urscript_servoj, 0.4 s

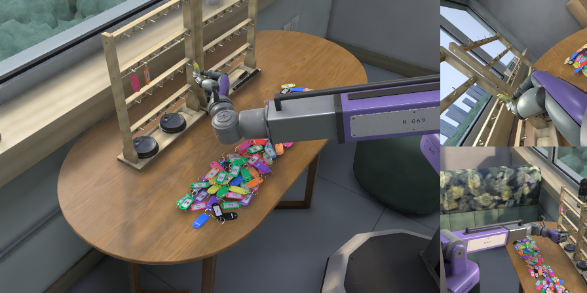R joints 17 76 132 -94 -71 -165, 664 -395 179, 65 -76 -1, -76 -65 0, 0, tips 15 43 122, 17 54 121, 7 36 80, -8 29 64, -17 31 56. Torso joints 554. Camera 766 620 837, -12 -73 -67, -99 16 0
servoj([0.2910, 1.3278, 0.132, -1.6483, -1.2316, -2.8870])
rq_move(255)
set_thumb([0.015, 0.043, 0.122])
set_index([0.017, 0.054, 0.121])
set_middle([0.007, 0.036, 0.080])
set_ring([-0.008, 0.029, 0.064])
set_little([-0.017, 0.031, 0.056])
set_torso([0.554])

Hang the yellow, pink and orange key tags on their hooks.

servoj([0.1651, 1.3350, 0.150, -1.6361, -1.2971, -2.9004])
set_thumb([0.020, 0.077, 0.102])
set_index([0.023, 0.025, 0.105])
set_middle([0.006, 0.035, 0.074])
set_ring([-0.008, 0.029, 0.063])
set_little([-0.016, 0.031, 0.058])
